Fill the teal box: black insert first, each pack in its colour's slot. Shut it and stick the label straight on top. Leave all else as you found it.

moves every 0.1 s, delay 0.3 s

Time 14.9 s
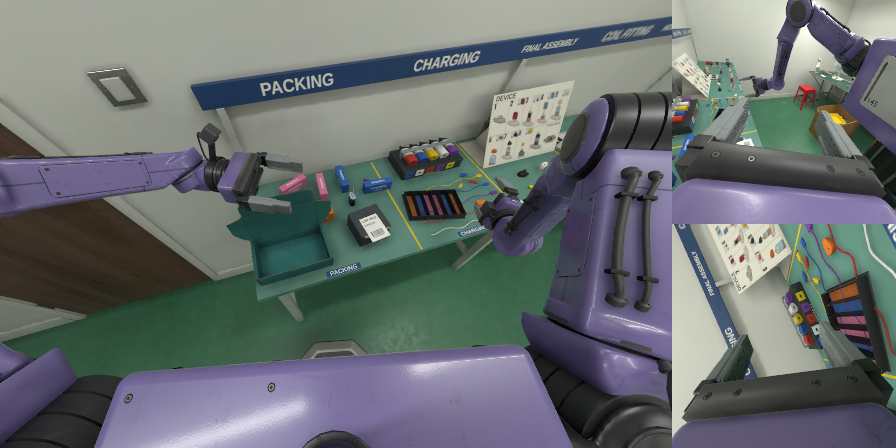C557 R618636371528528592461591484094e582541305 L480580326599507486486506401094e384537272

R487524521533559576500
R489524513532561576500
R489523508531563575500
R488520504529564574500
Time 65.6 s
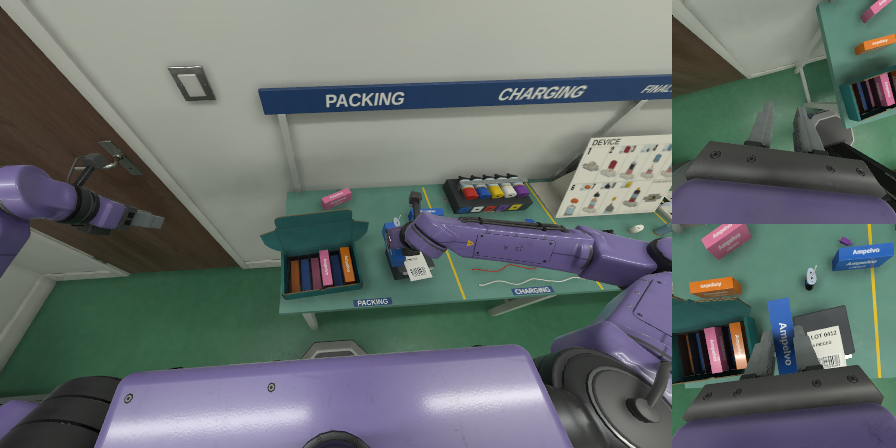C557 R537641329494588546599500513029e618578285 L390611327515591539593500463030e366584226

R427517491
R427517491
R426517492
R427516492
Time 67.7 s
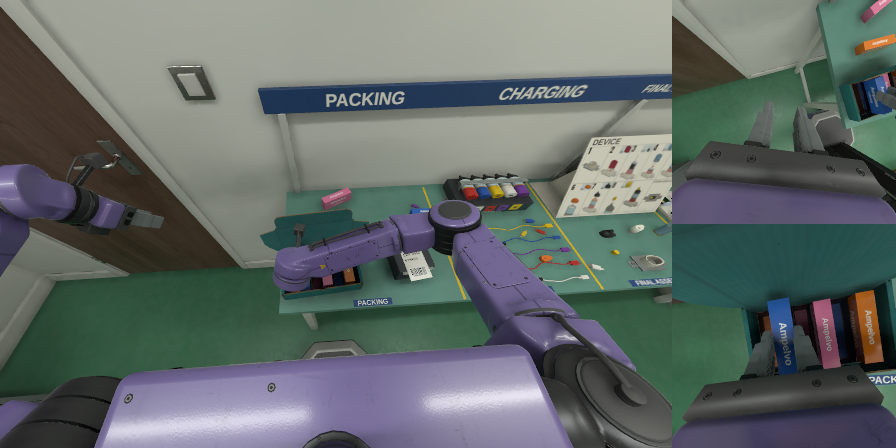C557 R474659321494588546599500514029e558594311 L390611327515591539593500463030e366584226

R501520499
R500517500
R500515500
R500509500
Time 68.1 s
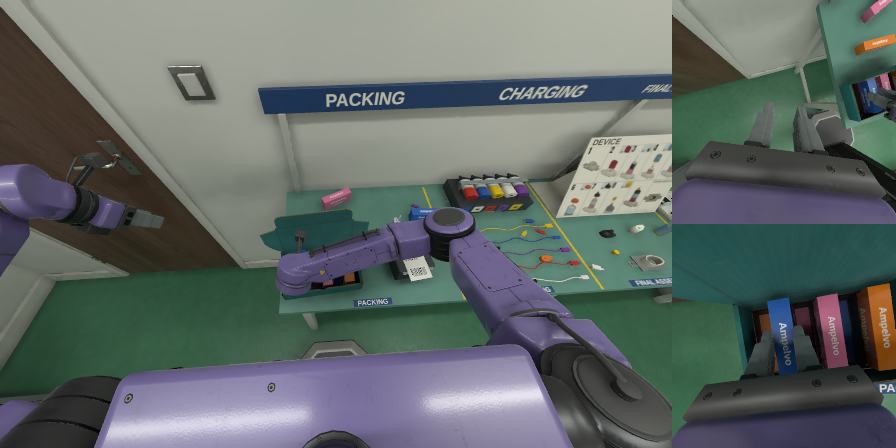C557 R473667322493588547599500515029e557599309 L390611327515591539593500463030e366584226

hold
hold
hold
R501501500500500500510
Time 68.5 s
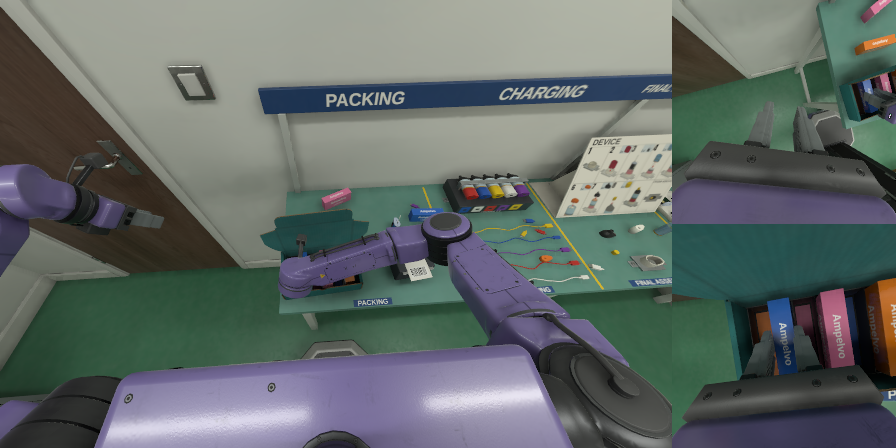C557 R474671322493588547599500515029e557601308 L390611327515591539593500463030e367584226

R501501500500500500504
R502494500500501500500
R503483500
R515475502500503500500
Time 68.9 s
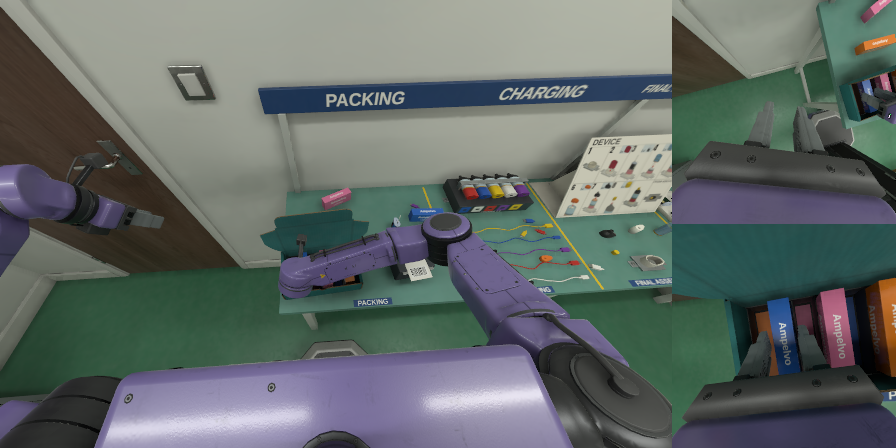C557 R474671321493588547599500515039e557601308 L390611327515591539593500463030e367584226

R535474505500507500500
R555477507500510500519
R569480509500513500500
R575482509500514500500e564486494
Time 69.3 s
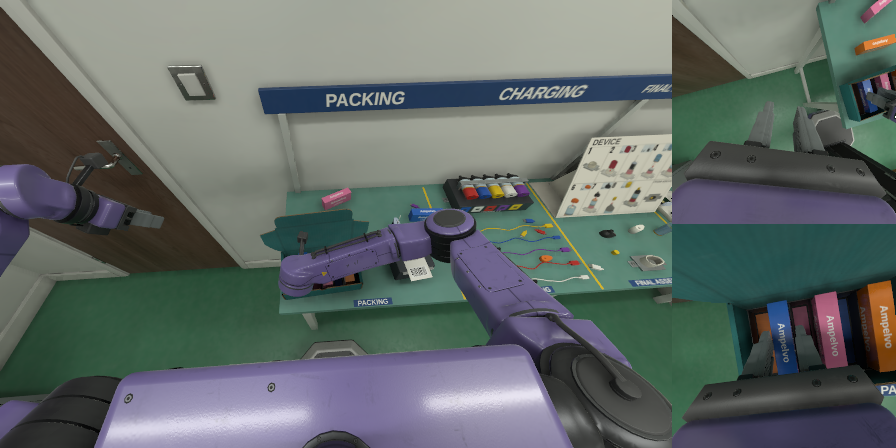C557 R477666322494588547599500512033e561597309 L390611327515591539593500463030e367584226

R577483510500515500500e565485489
R576484511500516500500
R576485512500517500500
R576486516499519500500
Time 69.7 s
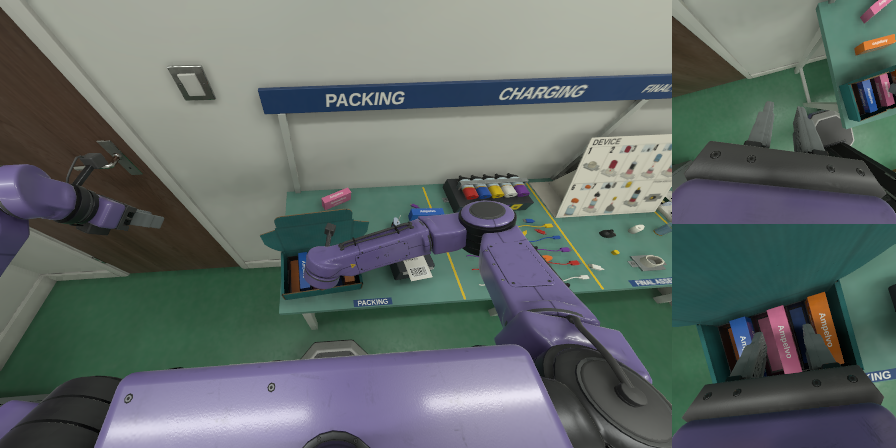C557 R495661324500588547600500501052e574593310 L390611327515591539593500463030e366584226

R576487519499521500500
R573487524499523500500
R569488527500525499500
R564490530500526499500
